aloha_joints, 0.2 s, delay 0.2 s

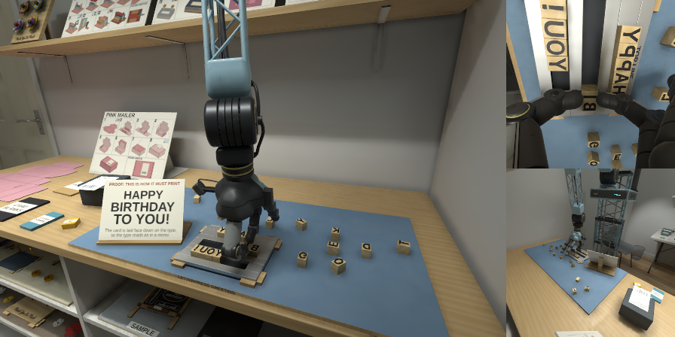R joints -3 70 -6 129 -11 -26 19, 479 -34 36, 14 -2 -99, 98 -14 14, 17, tips 0 -22 158, 30 113 166, 0 18 160, -30 113 166. Torso joints 806. Camera 16 -167 374, 92 22 -31, 23 -97 -3
[-0.049, 1.215, -0.111, 2.245, -0.190, -0.461, 0.338, 0.11, 0.000, -0.022, 0.158, 0.030, 0.113, 0.166, 0.000, 0.018, 0.160, -0.030, 0.113, 0.166, 0.806]

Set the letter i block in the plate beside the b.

[-0.049, 1.218, -0.111, 2.243, -0.189, -0.463, 0.338, 0.13, 0.000, -0.025, 0.158, 0.030, 0.113, 0.166, 0.000, 0.019, 0.160, -0.030, 0.113, 0.166, 0.806]
